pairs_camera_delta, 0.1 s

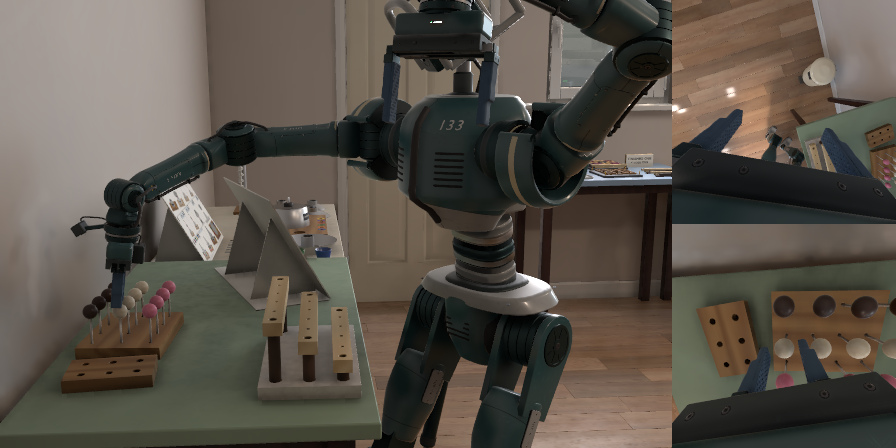R -437 148 1481, -12 98 18, -20 -20 96, 40. L 121 -135 910, -9 100 2, -88 -9 46, 110. Base. Camera 567, -2 -98 -21

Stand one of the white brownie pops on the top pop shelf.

R: position x=+1 y=+21 z=+4 rotation rx=+0.0 ry=-0.1 rz=+0.0 | L: position x=+0 y=+0 z=+0 | base forward=+0 left=+0 turn_left=+0.0
